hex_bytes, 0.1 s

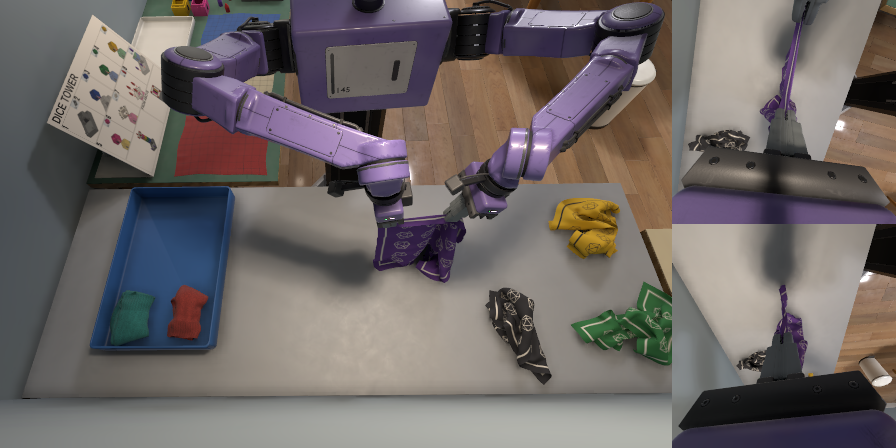R 101 665 315, 17 99 0, -9 2 100, 2. L 234 666 327, -29 96 -3, -9 1 100, 2. Base. Camera 1757, -1 91 42, 100 1 0

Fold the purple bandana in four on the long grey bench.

87880A8A27FC7F782FFF88238028CF7F67F8807FBE800800800
